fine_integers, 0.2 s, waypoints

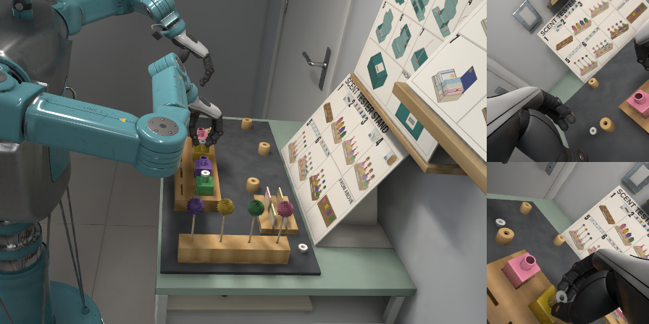R 484 34 99, 0 0 -100, 98 21 0, 15, tips 15 30 125, 24 63 125, 6 58 126. L 458 240 179, 0 0 -100, -100 1 0, 41, tips 15 -19 124, 24 -74 125, 6 -74 125. Base. Camera 376 -1062 715, 17 84 -52, 98 -12 13
48442,3369,9875,19742,24424,38,1505,1548,3046,12503,2404,6259,12517,643,5842,12600,45814,24016,17857,-22147,22272,35,4060,1547,-1882,12436,2407,-7448,12524,601,-7436,12547,0,0,0

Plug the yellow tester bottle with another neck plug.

48441,3370,9975,19741,24435,38,1986,1548,2746,12503,2404,6559,12517,643,6142,12600,49405,24343,14556,-22111,22260,-19,3394,1533,-1920,12432,2427,-7402,12521,604,-7410,12550,-1,-5,-1
